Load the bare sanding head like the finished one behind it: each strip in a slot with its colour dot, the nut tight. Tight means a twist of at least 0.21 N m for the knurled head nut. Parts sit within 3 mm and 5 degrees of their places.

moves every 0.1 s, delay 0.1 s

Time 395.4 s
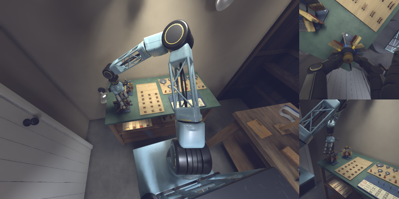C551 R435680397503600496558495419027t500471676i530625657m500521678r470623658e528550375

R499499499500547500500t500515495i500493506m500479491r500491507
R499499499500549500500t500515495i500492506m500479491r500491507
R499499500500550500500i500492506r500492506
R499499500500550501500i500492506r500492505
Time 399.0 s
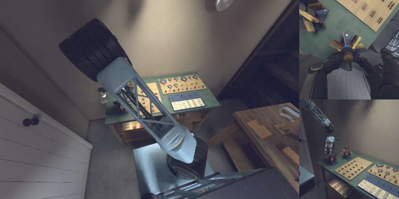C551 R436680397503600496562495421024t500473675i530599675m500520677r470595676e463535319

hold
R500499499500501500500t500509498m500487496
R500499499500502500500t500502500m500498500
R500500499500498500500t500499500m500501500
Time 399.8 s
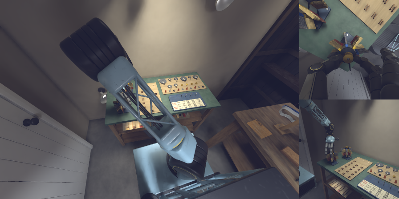C551 R436680397504600497577495436028t500470676i530599675m500522678r470595676e466533320

R501500501500449500500t500492500i500511493m500510500r500513493
R501500501500448500500t500491500i500515491m500511500r500518490
R500499501500447500500t500495500i500515490m500507500r500523486
R500499501500447500500t500499500i500513490r500516489
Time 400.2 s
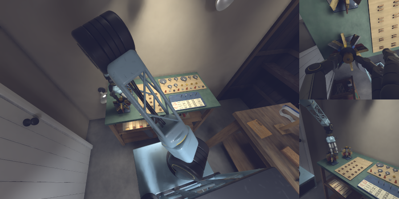C551 R436680398506600500600494505045t500463676i530611668m500531678r470608669e473530325

R500500501500448500500t500503500i500510491r500512491
R500500501500449500500i500512490r500507494
R499500501500449500500
R499500500500450500500
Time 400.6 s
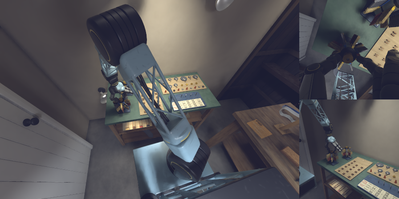C551 R436680399504600504568494573044t500465676i530620661m500532678r470622659e481528330

R500500500500451500500i500503497r500502498
R500499500499453500500
R499499500499456500500r500502498
R499500500500468500500r500503497
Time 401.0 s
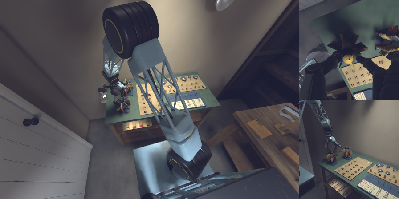C551 R435680399501600505504495600044t500465676i530624657m500532678r470622659e489527336

R500500500500482501500
R500499500500492501500
hold
hold
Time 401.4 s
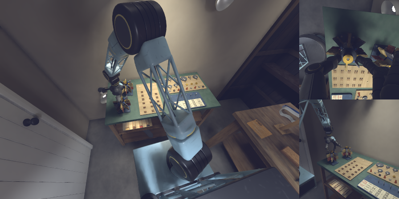C551 R435680399499600505479494598044t500465676i530625657m500532678r470622659e491527337

R501500500500498500500r500502498
R501500500500496500500t500504500m500496500
R501500500499495500500
R500500500499495500500t500504500m500496500
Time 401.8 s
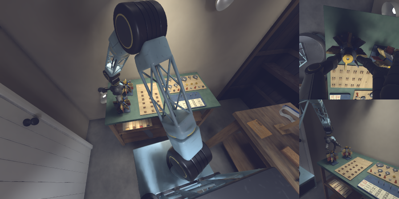C551 R435680399499600505475495597041t500467676i530625657m500531678r470622660e492527338

R500500500500496500500t500504500m500496500
R500499500500497500500t500504500m500496500
R500499500500498500500t500499500m500496500
R501500501500500500500m500496500
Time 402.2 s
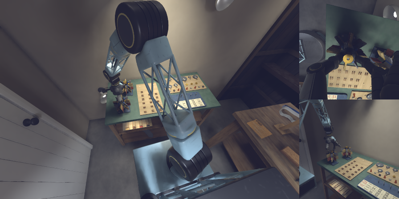C551 R435680399498600505469495595033t500470676i530625657m500526678r470621660e493527339

R501500501500504500500m500496500
R500500500500511500500m500496500
R500500500500526500500m500496500
R501500499500540500500m500496500e484500488
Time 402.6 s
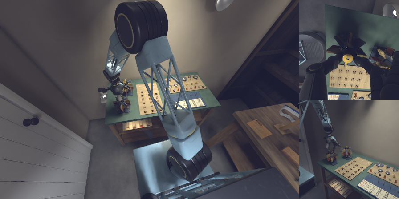C551 R435680399499600505481495598030t500468676i530625657m500522678r470621660e490527337

R501500499500547500500m500496500
R501500500500549500500t500501500m500499500
R500500499500550499500t500506499i500497503m500492497r500502498
R500500499500551499500t500512497i500493506m500482493r500498501
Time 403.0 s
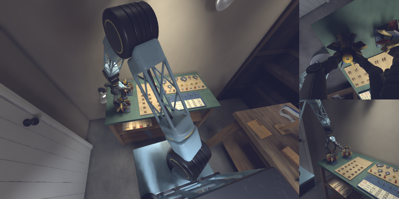C551 R436680399502600504548495588029t500468676i530625657m500521678r470621660e482528331

R501500499500551500500t500518494m500474488r500495504
R501500499500551500500i500492506m500474488r500493505
R500500498500552499500t500517494i500492506m500474488r500495504
R500499499500552499500i500492506r500496503
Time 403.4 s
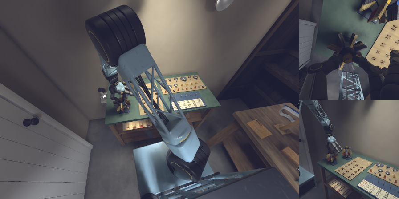C551 R436680398505600501595495531023t500471675i530617663m500518677r470611668e473530325

R500499499501551500500i500492505
R500499499501550500500i500492505r500499501e486506490
R499499499500549500500i500492505
R499499500500538500500i500492505
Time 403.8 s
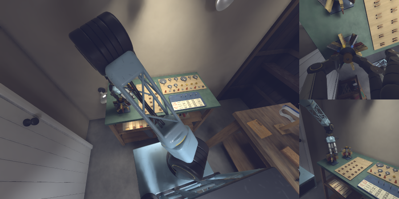C551 R436680398505600498591495458023t500472675i530607670m500518677r470609670e467533321

R499499500500522500500i500492504
R499499500500510500500
hold
Ri500496502r500499500
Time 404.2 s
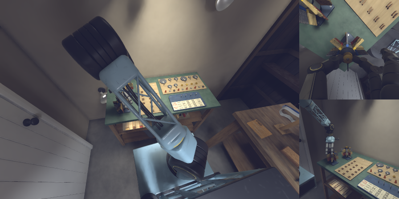C551 R436680397504600496574495433023t500472675i530599675m500518677r470608670e465534320

hold
Rr500498501
R500499501500503500500r500495503
R500498501500508500500r500494503
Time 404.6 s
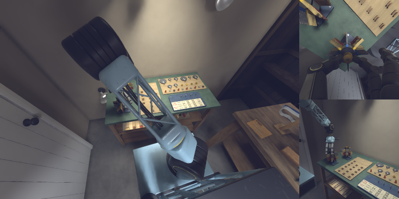C551 R436680397504600496574495433023t500472675i530595676m500518677r470607671e465534320

R500498500500511500500
R500499500500511500500
R500499501500508500500r500496502
hold
